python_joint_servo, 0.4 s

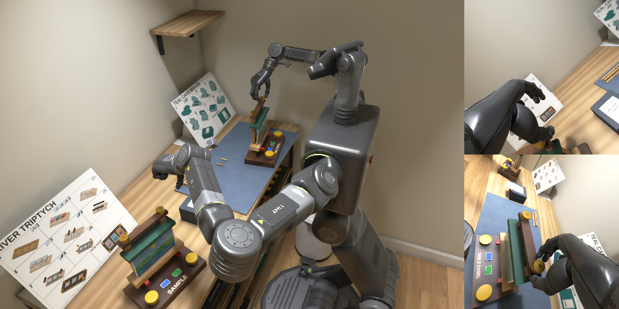R joints 116 75 -112 78 128 -75 -60, 447 -447 1121, -1 0 -100, 51 86 0, 35, tips 15 22 124, 24 72 125, 6 72 125, -10 41 65, -22 39 60. L joints 134 76 -121 125 70 -52 46, 456 284 1177, 26 -5 -96, -94 20 -26, 55, tips 15 -12 124, 24 -82 125, 7 -82 125, -10 -40 66, -22 -39 60. Torso joints 372. Base. Camera -129 891 1860, 40 -70 -59, -89 -45 -7
right.servo_j([2.031, 1.310, -1.962, 1.363, 2.225, -1.308, -1.051])
right.gripper.move(0.035)
right.move_thumb(0.015, 0.022, 0.124)
right.move_index(0.024, 0.072, 0.125)
right.move_middle(0.006, 0.072, 0.125)
right.move_ring(-0.010, 0.041, 0.065)
right.move_little(-0.022, 0.039, 0.060)
left.servo_j([2.332, 1.319, -2.115, 2.174, 1.217, -0.916, 0.801])
left.gripper.move(0.055)
left.move_thumb(0.015, -0.012, 0.124)
left.move_index(0.024, -0.082, 0.125)
left.move_middle(0.007, -0.082, 0.125)
left.move_ring(-0.010, -0.040, 0.066)
left.move_little(-0.022, -0.039, 0.060)
torso.move(0.372)
base.move(0.000, 0.000, 0.000)

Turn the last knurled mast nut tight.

right.servo_j([1.890, 1.000, -1.946, 0.921, 2.376, -1.834, -1.901])
right.gripper.move(0.034)
right.move_ring(-0.010, 0.040, 0.066)
right.move_little(-0.021, 0.039, 0.060)
left.servo_j([2.330, 1.320, -2.116, 2.174, 1.214, -0.914, 0.802])
left.move_index(0.023, -0.082, 0.125)
left.move_middle(0.007, -0.083, 0.125)
left.move_little(-0.021, -0.039, 0.060)
torso.move(0.373)
